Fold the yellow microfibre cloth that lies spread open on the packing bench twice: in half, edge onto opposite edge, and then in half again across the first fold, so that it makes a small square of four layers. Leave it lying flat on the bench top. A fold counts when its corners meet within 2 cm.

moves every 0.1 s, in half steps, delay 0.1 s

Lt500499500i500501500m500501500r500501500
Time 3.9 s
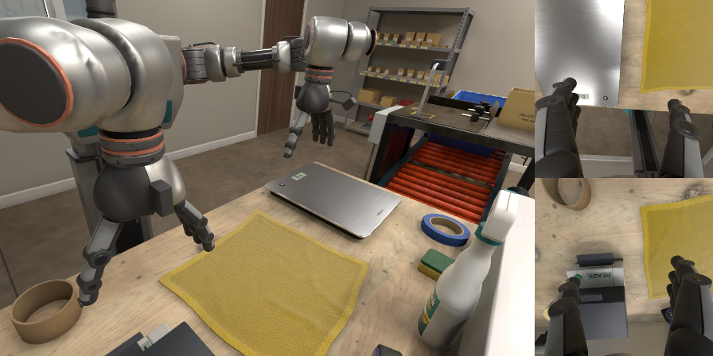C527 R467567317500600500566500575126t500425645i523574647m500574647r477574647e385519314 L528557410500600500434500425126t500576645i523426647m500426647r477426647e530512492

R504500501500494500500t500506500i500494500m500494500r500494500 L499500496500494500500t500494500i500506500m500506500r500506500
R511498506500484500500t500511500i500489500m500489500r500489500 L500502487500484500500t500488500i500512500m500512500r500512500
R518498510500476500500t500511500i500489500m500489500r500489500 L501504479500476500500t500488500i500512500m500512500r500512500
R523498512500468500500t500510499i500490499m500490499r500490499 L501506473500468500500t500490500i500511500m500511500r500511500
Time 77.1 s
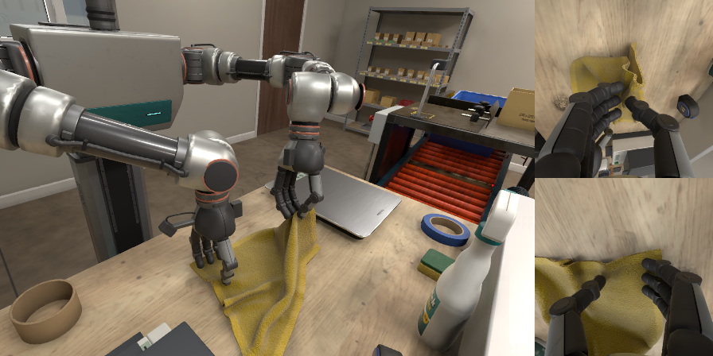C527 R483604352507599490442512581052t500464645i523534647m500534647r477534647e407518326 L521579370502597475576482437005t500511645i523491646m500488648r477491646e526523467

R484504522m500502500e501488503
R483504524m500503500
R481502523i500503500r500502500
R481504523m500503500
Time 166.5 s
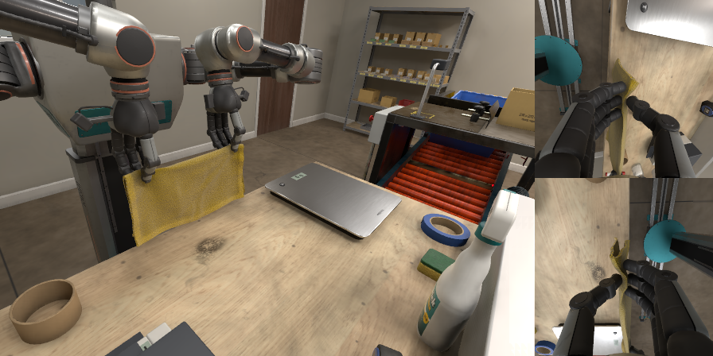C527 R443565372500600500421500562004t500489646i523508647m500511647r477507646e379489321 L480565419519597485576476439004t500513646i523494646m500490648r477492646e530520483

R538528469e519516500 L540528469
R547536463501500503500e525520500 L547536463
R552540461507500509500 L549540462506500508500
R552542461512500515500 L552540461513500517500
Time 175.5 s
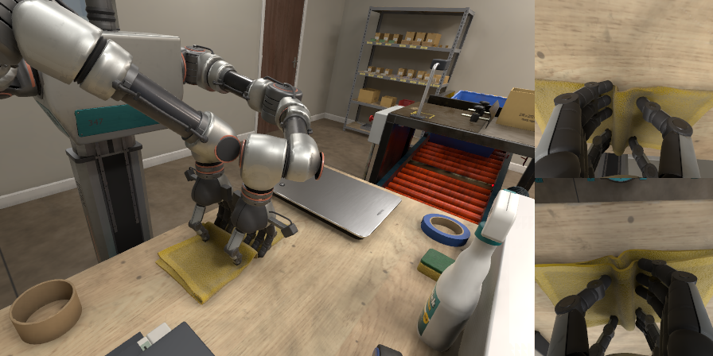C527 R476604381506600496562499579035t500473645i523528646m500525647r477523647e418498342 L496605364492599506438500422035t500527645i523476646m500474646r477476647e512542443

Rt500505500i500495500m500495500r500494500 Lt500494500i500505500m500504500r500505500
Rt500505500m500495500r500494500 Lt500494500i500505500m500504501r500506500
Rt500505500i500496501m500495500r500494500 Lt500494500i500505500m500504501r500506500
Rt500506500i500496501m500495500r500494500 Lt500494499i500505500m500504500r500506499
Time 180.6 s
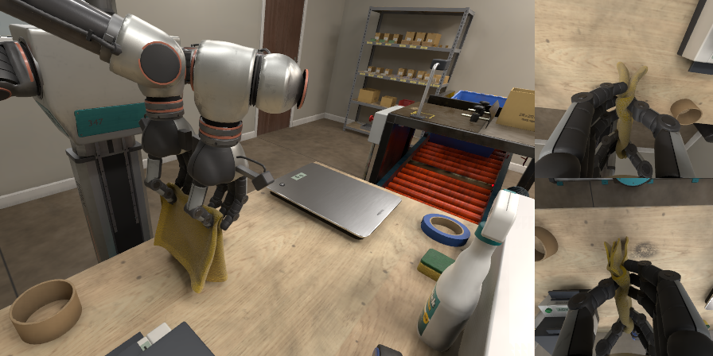C527 R461569362506600496562500579007t500488645i523509645m500513647r477509646e389480330 L482569346492599507438500422007t500511644i523495645m500486646r477492646e494522424

hold
hold
Rt500513494
Lm500508498
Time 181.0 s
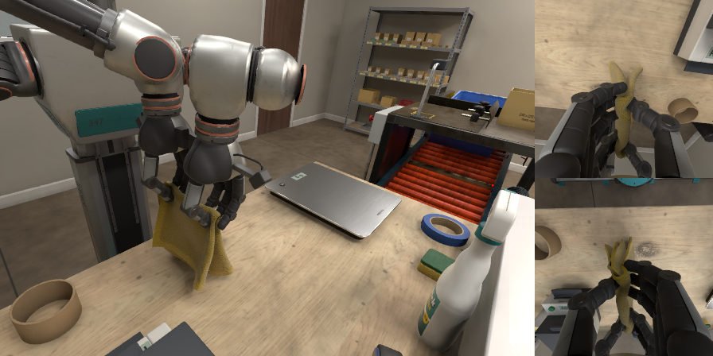C527 R461568361506600495562500579007t500488645i523509645m500513647r477509646e388479330 L481569345492599507438500422007t500511644i523495645m500486646r477492646e493521423

hold
hold
hold
hold
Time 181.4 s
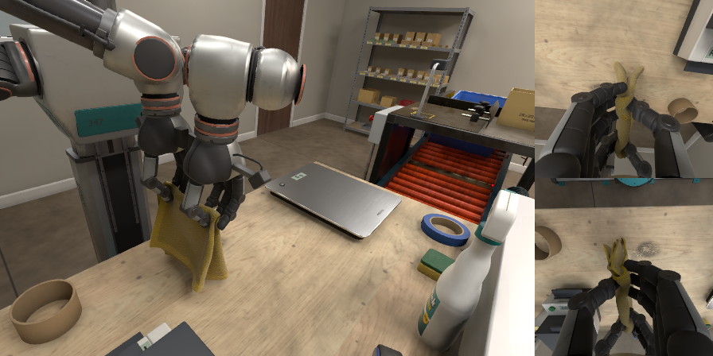C527 R461568361506600495562500579007t500489645i523509645m500513647r477509646e388479330 L481569345492599507438500422007t500511644i523495645m500486647r477492646e493521423

Li500501499
hold
Lt500490496r500506498
Lt500489495
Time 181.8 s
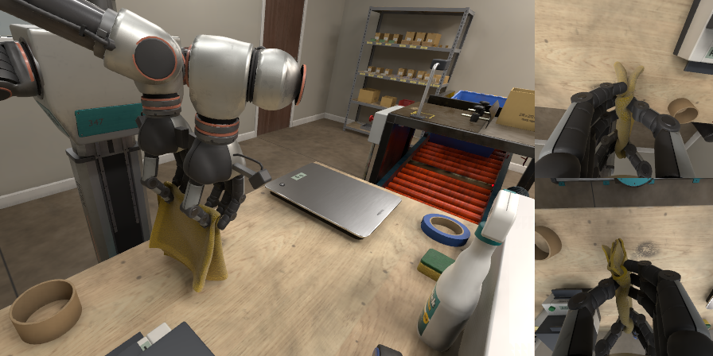C527 R461568361506600495562500579007t500489645i523509645m500513647r477509646e388479330 L481569345492599507438500422007t500511644i523495644m500486647r477492646e493521423

hold
L502498501
hold
hold
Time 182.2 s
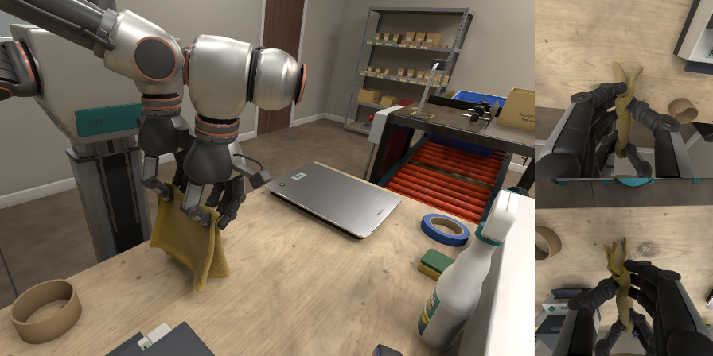C527 R461568361506600495562500579007t500489645i523509645m500513647r477509646e388479330 L481568345492599507438500422008t500511644i523495644m500486647r477492646e493521423

Li500502500
Lt500490496
hold
hold
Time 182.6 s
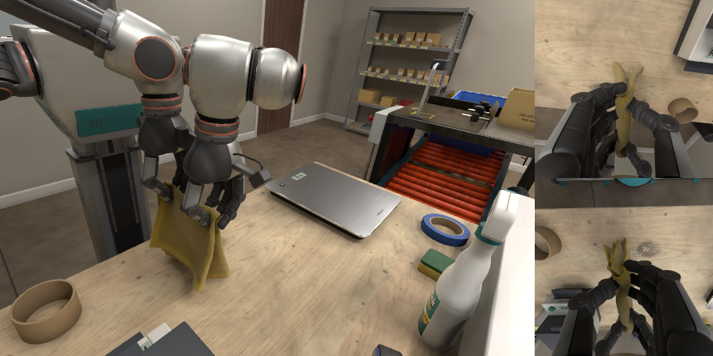C527 R461568361506600495562500579007t500489645i523509645m500513647r477509646e388479330 L481568345492599507438500422008t500511644i523495645m500486647r477492646e493521423

hold
Lt500491496i500501500m500507498r500505498
hold
Lt500492497
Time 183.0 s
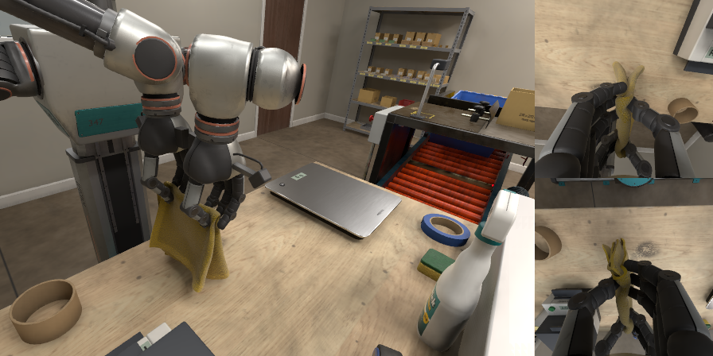C527 R461568361506600495562500579007t500489645i523509645m500513647r477509646e388479330 L481568345492599507438500422008t500511644i523495645m500486647r477492647e493521423

Lt500493497i500501500r500504498
Lm500506498
Lt500493497i500500499
Lt500494498r500504499
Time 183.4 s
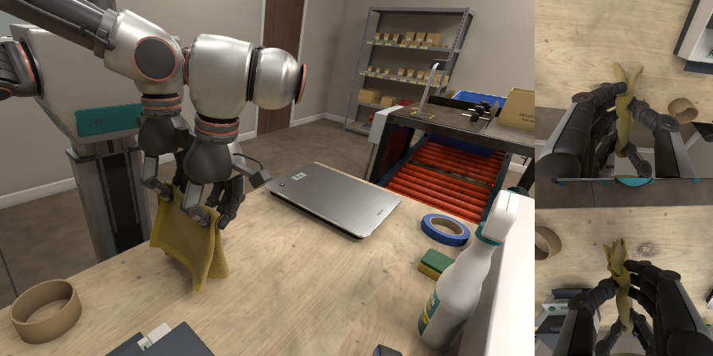C527 R461568361506600495562500579007t500489645i523509645m500513647r477509646e388479330 L481568345492599507438500422008t500511645i523495645m500486647r477492646e493521423

Li500499500
hold
Lt500493497i500501500
Li500501500
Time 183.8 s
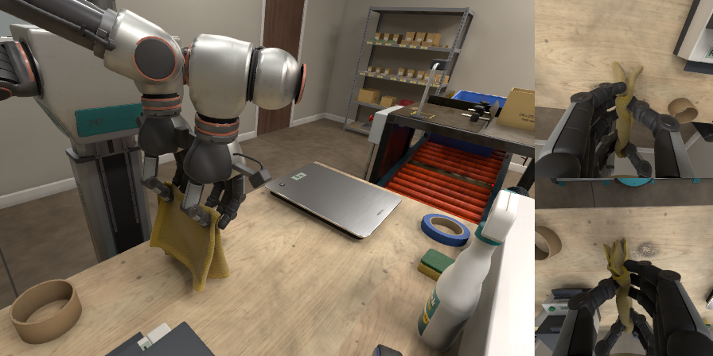C527 R461568361506600495562500579007t500489645i523509645m500513647r477509646e388479330 L481568345492599506438500422008t500512645i523494645m500486647r477492647e493521423

Lt500494497
hold
Lt500494498
hold
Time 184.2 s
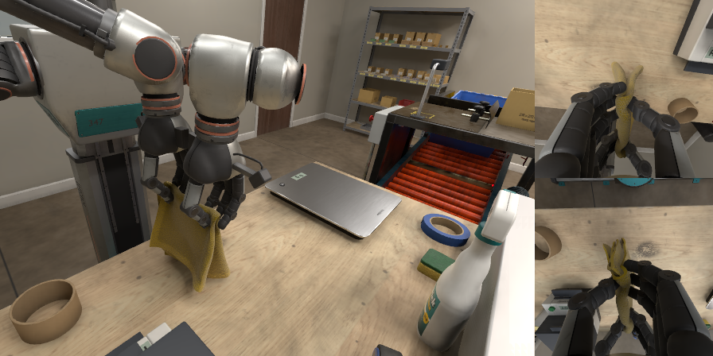C527 R461568361506600495562500579007t500489645i523509645m500513647r477509646e388479330 L481568345492599506438500422008t500512645i523494645m500486647r477492647e493521423

hold
hold
hold
Lt500495498m500505499r500503499
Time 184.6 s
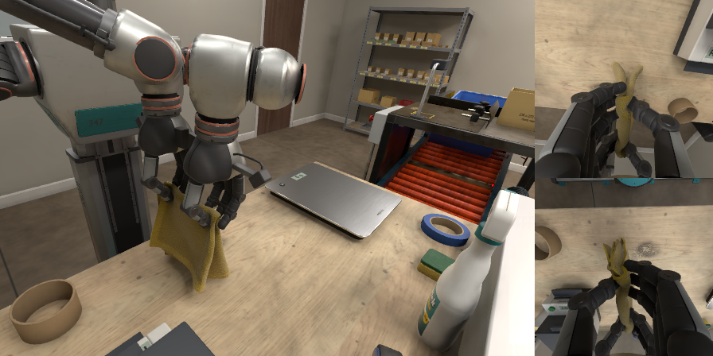C527 R461568361506600495562500579007t500489645i523509645m500513647r477509646e388479330 L481568345492599506438500422008t500512645i523494645m500486647r477492647e493521423

Li500499500
hold
Lt500496498
hold
hold
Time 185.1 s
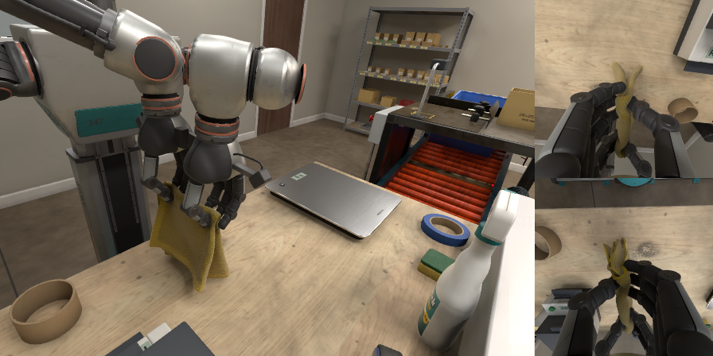C527 R461568361506600495562500579007t500489645i523509645m500513647r477509646e388479330 L481568345492599506438500422009t500512645i523493646m500485647r477491647e493521423

hold
Lt500494498i500501500
Lr500504498
hold
hold
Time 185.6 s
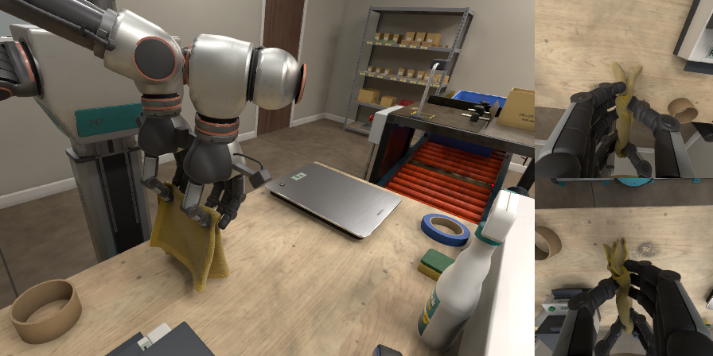C527 R461568361506600495562500579007t500489645i523509645m500513647r477509646e388479330 L481568345492599506438500422009t500512645i523494646m500486647r477492647e493521423

hold
Lr500503499
Lt500495498
hold
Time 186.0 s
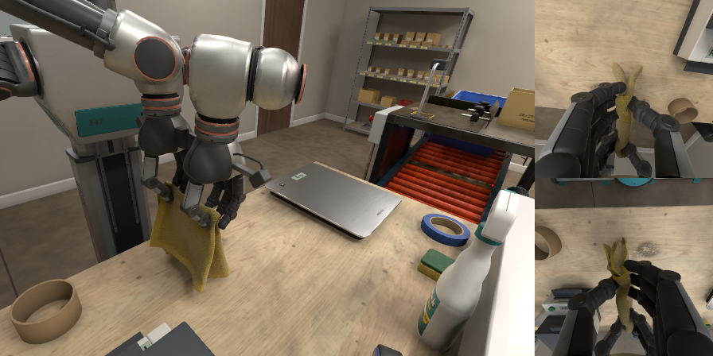C527 R461568361506600495562500579007t500489645i523509645m500513647r477509646e388479330 L481568345492599506438500422009t500512645i523494646m500486647r477492647e493521423

hold
Lr500503499
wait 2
Lt500496498
Li500499500
hold
R506504508 L508504507t500495498i500500501
R514510520 L517510519t500493498i500501500m500505498
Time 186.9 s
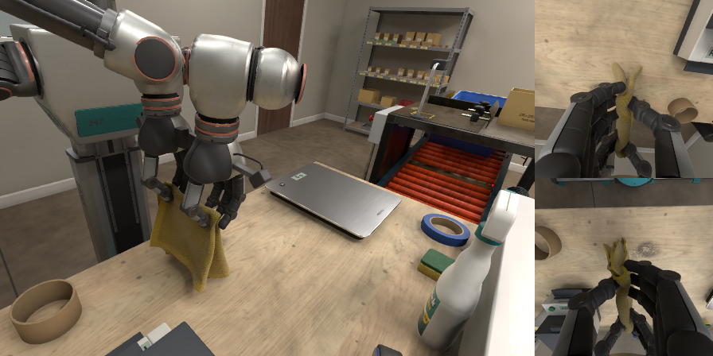C527 R461568361506600495562500579007t500489645i523509645m500513647r477509646e388479330 L481568345492599506438500422009t500513645i523493646m500486647r477492647e493521423

R528518535497500501500 L529516533497500501500t500492497m500506498r500504498
R538526549494500504500 L541522548494500504500t500493497
R546532558489500509500 L548528557489500509500m500505498
R549536561483500513500 L549536561482500515500t500495498r500503499
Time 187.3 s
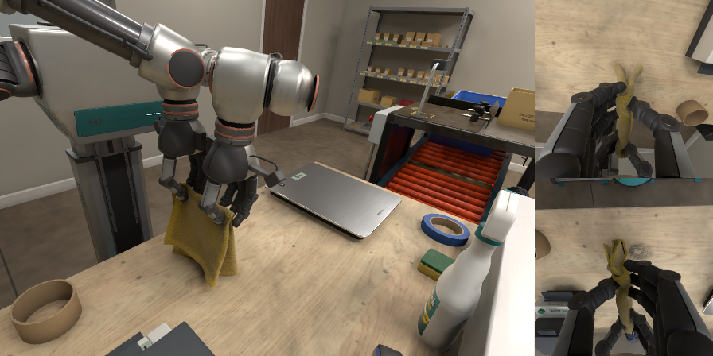C527 R467572369503600493562504579007t500488645i523509645m500513647r477509646e397480334 L487573353490599503438496422008t500512645i523494646m500486647r477492647e502524431

R546542563480500516500e603510595 L549540561479500518500
R543548559477502517500 L546546558479500518500
R541554554477500517500 L543552553479500518500t500494498
R538560549478500516500 L541556548479500518500
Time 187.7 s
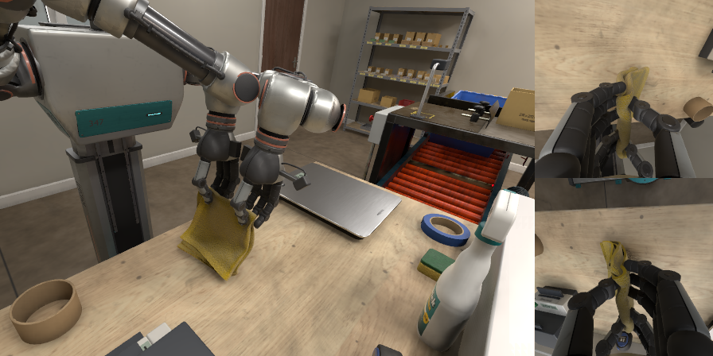C527 R476582381491597477560524576007t500488645i523509645m500513647r477509646e418483353 L497582365478597488439477424009t500513645i523494646m500486647r477492647e518535451

R538564549478500516500e577576577 L539560547479500518500
R537562551478500516500e571598569 L538560549477498517500
R537556551480500514500e559602567 L539554547480498516500t500494498
R534546548481498512500e546600563 L534544543483500513500m500504499
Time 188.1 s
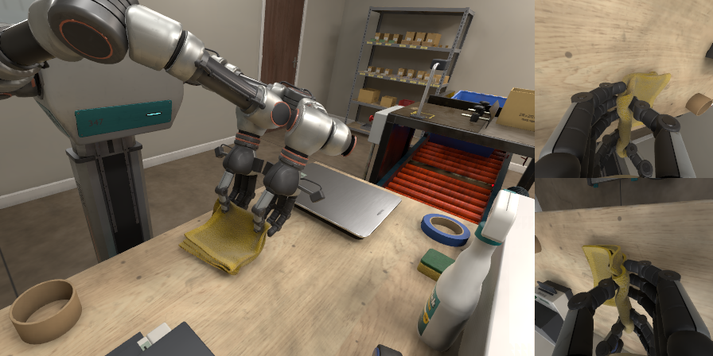C527 R484594391479590463556543571007t500488645i523509645m500513647r477508646e435499370 L505595375466590473444457429009t500513645i523494646m500486647r477492647e525548471

R526536541484498509500e533600545 L528532535485500512500t500495498
R520526534489498507500e520610522 L522524529489500509500
R512518519492500506500e511598510 L515516518492500506500i500499500r500502499
R506510508e504554506 L506506506t500496498
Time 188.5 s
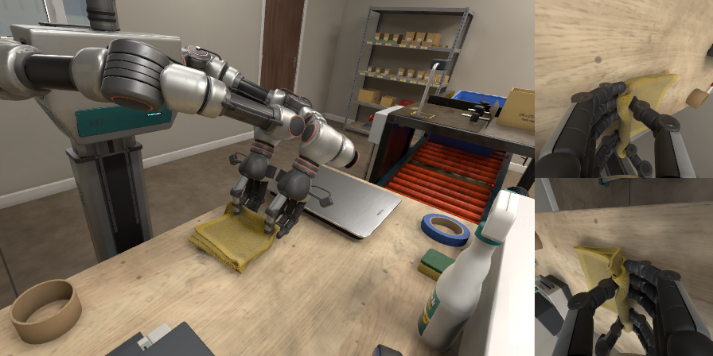C527 R490601398473585454552553567007t500488645i523509645m500512647r477508646e443521379 L511601382459584465448446434009t500513645i523494646m500486647r477492647e526557484

R501504504e501516503
Re501504503
Lt500494498i500501500r500503499
Lt500492497m500505498
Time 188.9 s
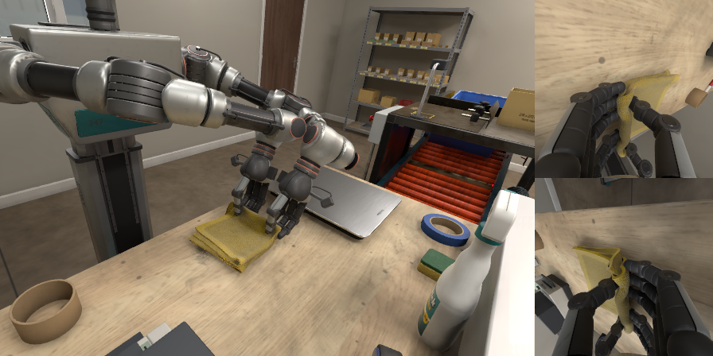C527 R490601399472584453552554566007t500488645i523509645m500512647r477508646e443528379 L511601383458583464448445434009t500513645i523493646m500486647r477492647e526558486

R500498500501500498500 L501498498503500499500i500502500r500504499
R496488494506500494500 L496488492506500496500
R489476488514500490500 L490476486509500493500m500505499
R482466479522500484500 L484464480514500490500t500494498i500500499m500504499r500503499
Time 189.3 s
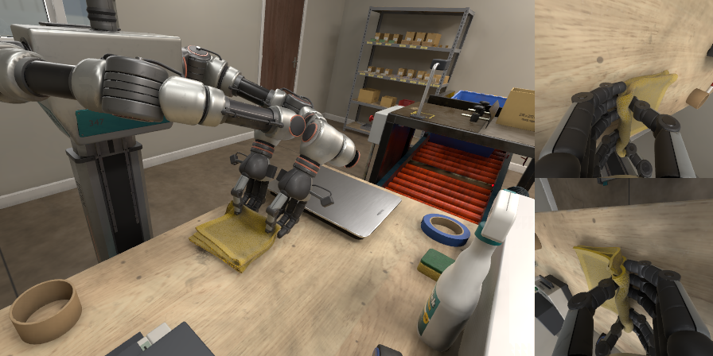C527 R490600398475586456553551568007t500488645i523509645m500512647r477508646e442527376 L511600382460585466447448433009t500513645i523494646m500486647r477492647e526556485

R479458476526502481500 L479456474517500487500
R476454471528502480500 L479452469518500485500t500495498i500499500r500502499
R474454470529500478500 L477452469520500486500m500504499
R474454470529500476500 L475454468520500486500
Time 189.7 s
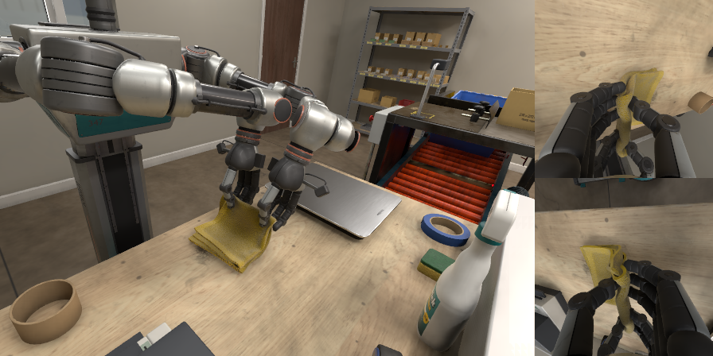C527 R486591393489596474559528575007t500489645i523509645m500513647r477508646e434520356 L506591377468592477443462428009t500513645i523493646m500486647r477492647e526548475

R473456467531500479500t500512495 L474456466520500484500
R472460465531500479500 L474456464520500484500
R471462462529502478500 L473460463520500484500
R469464462529502478500t500511495 L471462462519500483500
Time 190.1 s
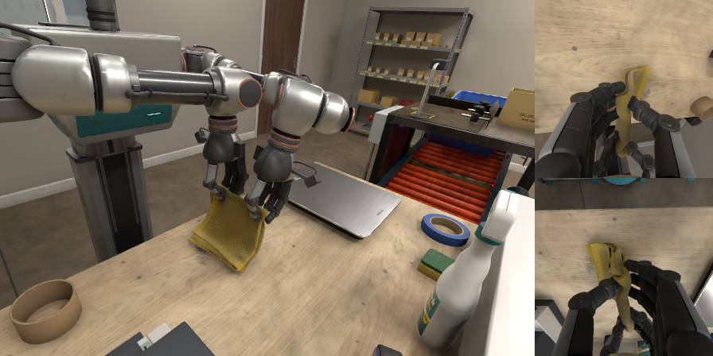C527 R480581386506600496562500579007t500489644i523509645m500514647r477509646e417517335 L501581370479597491439480423009t500513645i523493646m500486647r477491647e522537459

R469468462531500479500 L469464460519500483500
R468470459531500479500t500510496 L468466457520498484500
R466474457529500478500r500496499 L468470457520498484500
R464478456529500478500 L466474457519500483500
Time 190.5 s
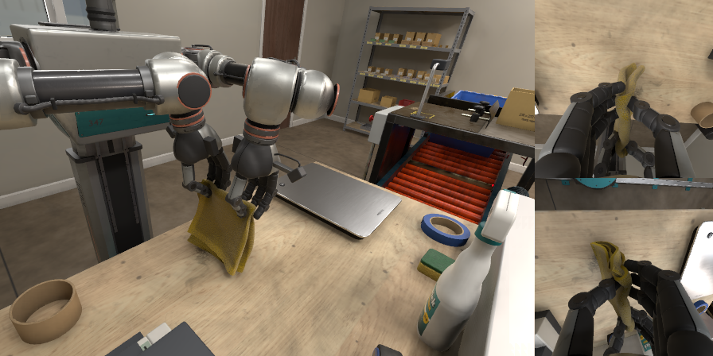C527 R473574377523596517560472575007t500490644i523509645m500514648r477509646e396522319 L494574362490599505438498421009t500512645i523493646m500486648r477491647e513527442

R464482458529500478500i500499499 L466478457518500485500
R467486461526500479500t500509496m500490497r500495498 L468482457517500487500i500501500
R472490465525500483500i500499500m500491497 L473486463515500486500
R477494469520500486500 L477492469513500487500
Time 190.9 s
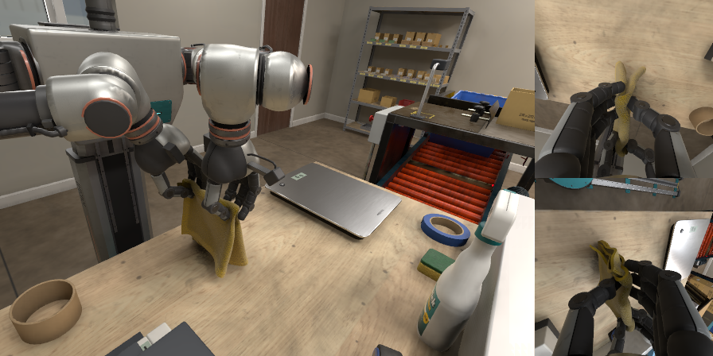C527 R466570369538585536553448567007t500490644i523510645m500514648r477510647e374531310 L487570353501598519439515422009t500512645i523493646m500485648r477491647e496521426

R479496474515500488500t500508497 L481494474509500493500
R482498479 L484496478504500495500
R486498485i500499499 L487496483
R494500494502498501500t500507497r500496498 L493498489
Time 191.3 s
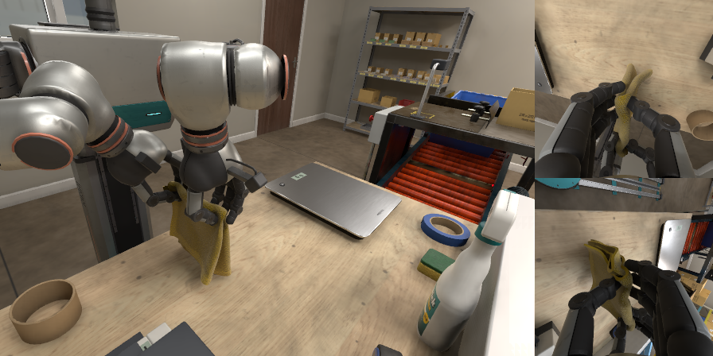C527 R462568363544579543549439562007t500490644i523510646m500514648r477510647e361536308 L483568347506597524440523424009t500512645i523493646m500485648r477491647e481518416

Lt500496499
R502502501
Rr500495498
R499500502t500508497
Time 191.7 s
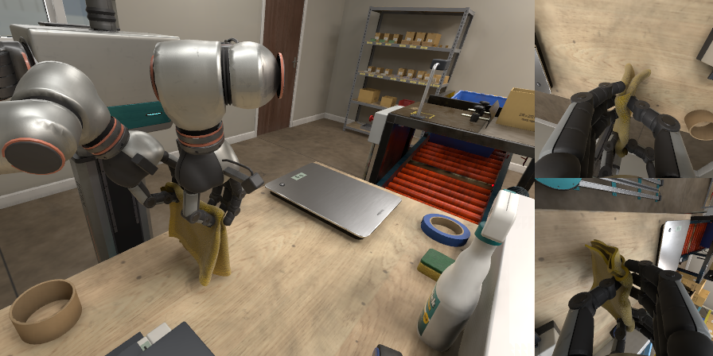C527 R462568362544578544548438562007t500490644i523511645m500514648r477510647e359537308 L482568346506597524440523423009t500512645i523493646m500485648r477491647e478518415

Lt500497499
hold
Li500500499m500504499r500503499
hold
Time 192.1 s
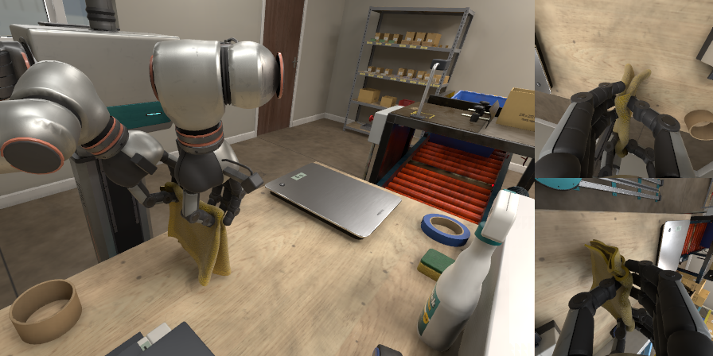C527 R461568362544578544548438562007t500490644i523511645m500514648r477510647e359537308 L482568346506597524440523423009t500512645i523493646m500485648r477491647e478518415

R502502505 L501500503t500498499i500499500
R510506514 L511504512t500497499
R522512529e533492503 L522512527i500501500
R536522544e549498506 L536520544t500496499m500505498
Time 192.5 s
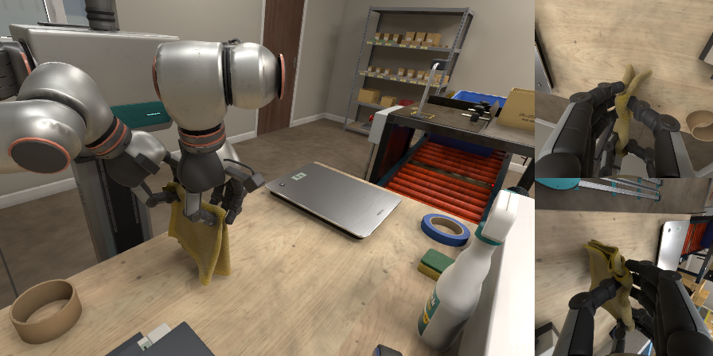C527 R463569364544578544548438562007t500490644i523511645m500515648r477510647e360537308 L483569348506597524440523424009t500513645i523492646m500485648r477491647e481518416

R544526556 L546526556
R548532563 L551530562
R551536566 L550534564
R549538566 L550536564t500497499m500504499
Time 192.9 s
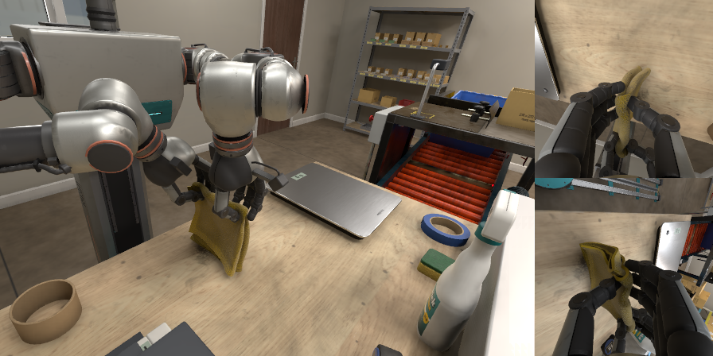C527 R472575376543578544548438562007t500490644i523511645m500515648r477510647e372538310 L493575360506597524440523423009t500512645i523493646m500486648r477491647e497521427

R547540565 L550540564
R545542560497502501500 L547542559499500502500
R541542554494502504500 L541542552497500503500t500498499i500500501
R528532541485500512500 L529530538491500507500m500504498
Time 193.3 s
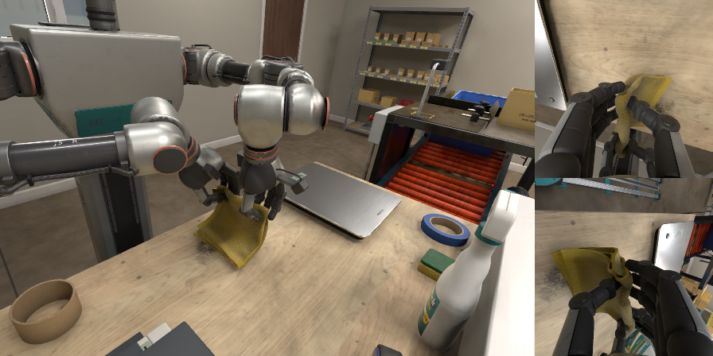C527 R482584388543579543549439562007t500490644i523511645m500515648r477510647e387541315 L503584373506597523440522423009t500512645i523492646m500485648r477491647e511526440

R518520527474500519500 L517520523485500512500r500502499
R512514519471500522500 L513514517482500515500
R511514517471500524500 L511514517482500515500i500500499m500503499
R511514517469500523500t500508497 L512516515482500515500r500503499
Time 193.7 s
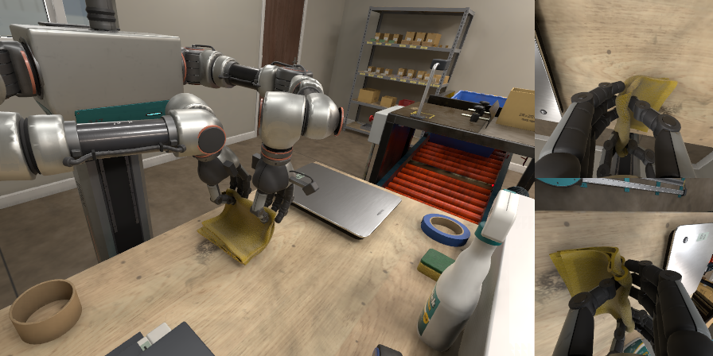C527 R486588393531590529556458571007t500490645i523510645m500514648r477510647e402535322 L507588378497599512438508422010t500513645i523492647m500486647r477490647e519531451

R511516517468500525500 L511514512481500517500t500496499i500500499m500504499
R511516517468500525500t500508497i500499500 L510516514481500517500t500495498i500501499r500504498
R510516514469500523500t500507497 L510516514480500514500t500493497i500502499m500505498
R510516514469500523500m500492497r500496499 L508516513480500514500
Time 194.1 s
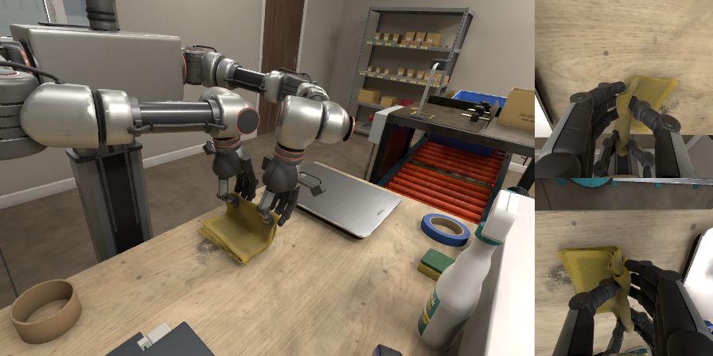C527 R488592396514599508561485578007t500489645i523510645m500514648r477510646e417527334 L509592380486599499438491422009t500513645i523493646m500486647r477491647e524536462

R510516514469500523500 L509516511480498514500r500504499
R508518513469500523500t500507497r500497499 L509518511480500514500t500492497i500502500m500505499r500505499
R508518513467500522500m500493498 L509518511480500516500t500491496m500506498r500505498
R508520513467500522500t500507497 L507520511481500517500
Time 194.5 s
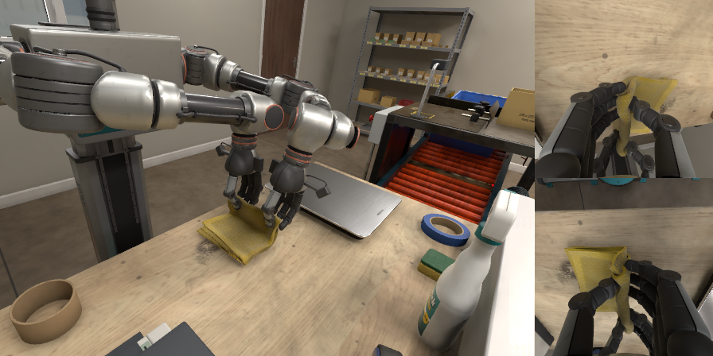C527 R490596398497599486561512578007t500488645i523510645m500513647r477509647e429524349 L511595382476596485440473425009t500513645i523494646m500487647r477492647e527543472

R509520511469500523500i500500501 L507518509482500515500t500492497m500505498r500504498
R507518511471500522500 L506518508483500513500r500503499
R505516510473500518500 L506516506483498513500t500493498m500504499
R504514508476500515500i500500499 L504514506486498510500
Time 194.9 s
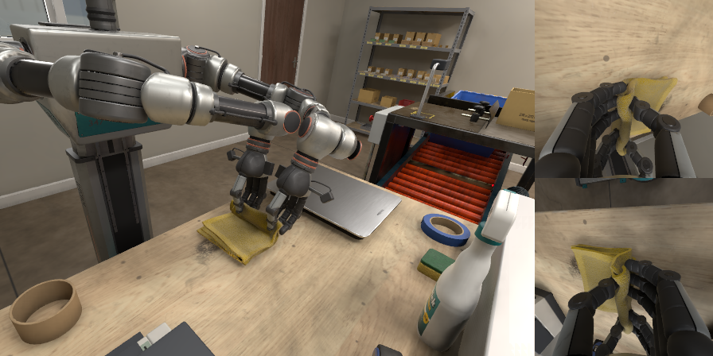C527 R491599400481592466557538573007t500488645i523511646m500513647r477509646e439525366 L512599384466590474444458429008t500513645i523494646m500487647r477492646e528550481

R502510505481500512500t500507497i500500499 L502510505489500507500
R501506503 L501506503494500504500t500494498i500499500m500504499
R499502502495500502500 Lt500495498m500503499r500502499
R500500500t500508497i500499500m500493498 L501500498t500496498
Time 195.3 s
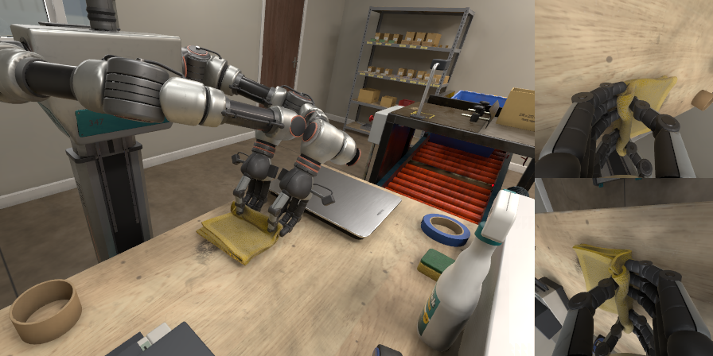C527 R492601400475587457554549568007t500488645i523511645m500513647r477509646e442527377 L512601384461586468446450432009t500513646i523494646m500487647r477492647e527554486

Rt500509496r500497499
Lt500497499i500499501r500501500
R497492497504500495500 L498492495503500499500t500496499r500502500
R493482491512500489500 L493484489506500496500t500495498
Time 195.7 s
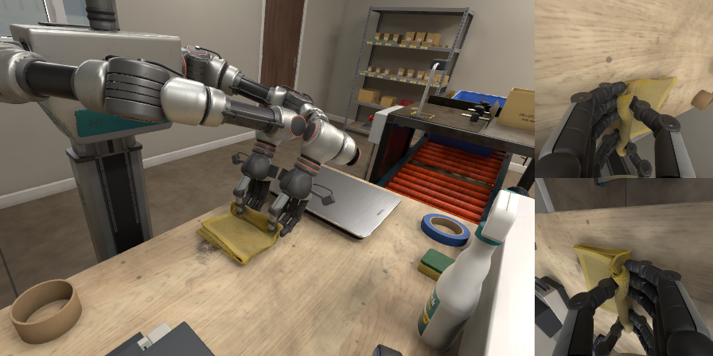C527 R492601400475587457554550568007t500488645i523510645m500513647r477509646e443527378 L512601384462587468446451432009t500514646i523493646m500487647r477492647e527554486

R487474483520500486500 L489474483510500491500i500501500
R482468479525500483500t500508497 L484468480514500490500i500500499
R481464476528502480500 L483464477517500489500t500496498r500502499
R481462476529502478500 L483462477517500487500
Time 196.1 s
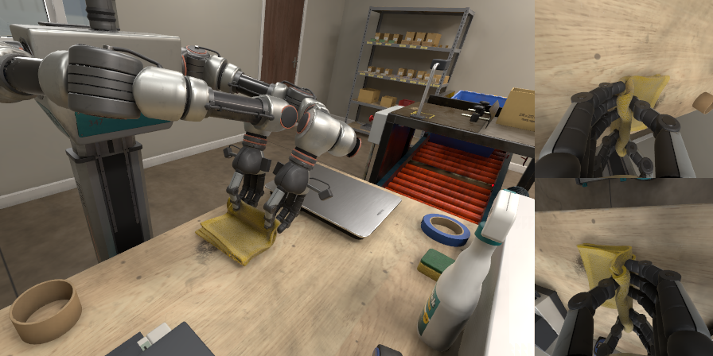C527 R489595397486595471558532575007t500488645i523510646m500513648r477509646e437522363 L510595381467591475443460428009t500513646i523493646m500487647r477492647e527549480

R479462476529500478500 L481462474517500487500
R479464474531500477500 L479462474517500487500t500494498i500501500r500503499
R478466471531500477500r500497499 L479464474515500486500t500492497i500502499m500505498r500504498
R476468471529500478500t500506498m500493498 L478466471515500486500t500491497i500503499
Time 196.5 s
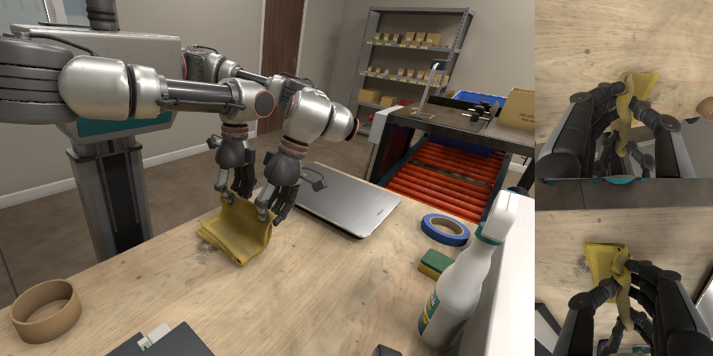C527 R485587392504600493562503579007t500489645i523511646m500514648r477509647e424519342 L506587376476596487440475424009t500513645i523492646m500486647r477492647e526540468

R476470471529500478500i500501500r500498499e422508426 L478468471517500487500t500492497
R476472471531500479500t500505498 L478470471517500487500i500502500m500505499
R475472468531500479500 L477470469517500487500t500494498
R473476467531500479500m500493497 L475472468517500487500i500501500r500504499
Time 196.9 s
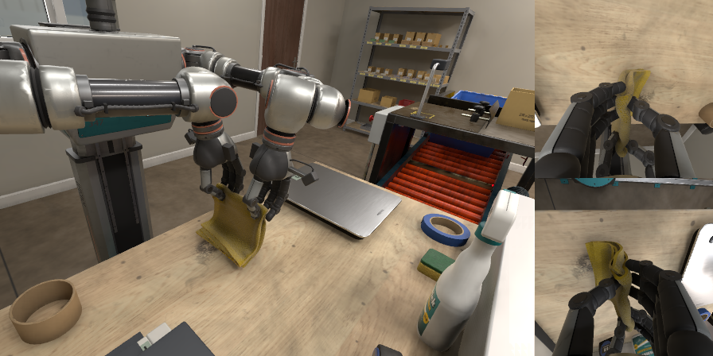C527 R480580386521597515560475576008t500489645i523512646m500514648r477510647e407521326 L501580370486599498438490422008t500512645i523493646m500486647r477491647e521532454

R473478467529500476500 L473474467517500487500t500495498r500503499
R473478467529500476500i500499500 L474476466515500488500t500496499m500504499
R472480465531500479500t500505498 L474478466515500488500t500497499i500499500r500503499
R472484465531500479500t500506498m500492497r500496499 L474480466515500486500
